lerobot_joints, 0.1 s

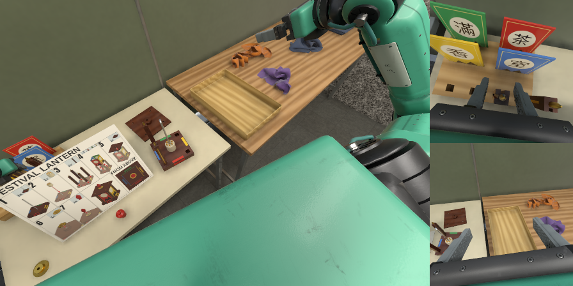R joints 16 71 23 142 -115 89 26, 469 -398 594, 85 0 -53, 14 -97 22, 110. L joints 87 57 -124 77 -122 30 63, 712 532 174, 55 14 -82, 26 -97 0, 46. Torso joints 783. Base. Camera 116 -32 800, 48 -25 -84, -46 -89 0
{"right_j1.pos": 16.4, "right_j2.pos": 70.8, "right_j3.pos": 22.7, "right_j4.pos": 141.6, "right_j5.pos": -114.6, "right_j6.pos": 88.8, "right_j7.pos": 26.3, "right_grip.pos": 100, "left_j1.pos": 87.0, "left_j2.pos": 57.1, "left_j3.pos": -123.7, "left_j4.pos": 77.1, "left_j5.pos": -121.6, "left_j6.pos": 29.6, "left_j7.pos": 63.1, "left_grip.pos": 41, "t1.pos": 782.8, "forward.pos": 0.0, "left.pos": 0.0, "turn_left.pos": 0.0}

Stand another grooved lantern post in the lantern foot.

{"right_j1.pos": 16.4, "right_j2.pos": 70.8, "right_j3.pos": 22.6, "right_j4.pos": 141.6, "right_j5.pos": -114.6, "right_j6.pos": 88.8, "right_j7.pos": 26.3, "right_grip.pos": 100, "left_j1.pos": 87.0, "left_j2.pos": 57.1, "left_j3.pos": -123.7, "left_j4.pos": 77.1, "left_j5.pos": -121.6, "left_j6.pos": 29.6, "left_j7.pos": 63.1, "left_grip.pos": 5, "t1.pos": 782.8, "forward.pos": -0.1, "left.pos": -0.2, "turn_left.pos": 0.0}
